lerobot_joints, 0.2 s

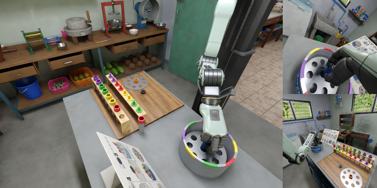R joints -43 11 103 12 -79 -18, 448 419 111, 1 0 -100, 46 89 1, 30, tips 19 35 148, 31 81 150, 8 86 150, -14 52 69. Torso joints 773. Camera 840 595 648, -32 -69 -65, -90 43 0
{"j1.pos": -42.6, "j2.pos": 11.4, "j3.pos": 103.3, "j4.pos": 11.8, "j5.pos": -79.1, "j6.pos": -18.3, "grip.pos": 26, "thumb_x.pos": 19.4, "thumb_y.pos": 34.7, "thumb_z.pos": 148.1, "index_x.pos": 31.2, "index_y.pos": 81.1, "index_z.pos": 149.8, "middle_x.pos": 8.1, "middle_y.pos": 85.8, "middle_z.pos": 149.9, "ring_x.pos": -14.2, "ring_y.pos": 51.5, "ring_z.pos": 68.5, "t1.pos": 773.0}

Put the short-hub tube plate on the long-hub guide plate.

{"j1.pos": -42.6, "j2.pos": 11.4, "j3.pos": 103.4, "j4.pos": 11.8, "j5.pos": -79.1, "j6.pos": -18.4, "grip.pos": 28, "thumb_x.pos": 19.4, "thumb_y.pos": 31.6, "thumb_z.pos": 148.3, "index_x.pos": 31.1, "index_y.pos": 81.2, "index_z.pos": 149.8, "middle_x.pos": 8.1, "middle_y.pos": 84.7, "middle_z.pos": 149.9, "ring_x.pos": -13.2, "ring_y.pos": 48.5, "ring_z.pos": 76.5, "t1.pos": 773.1}
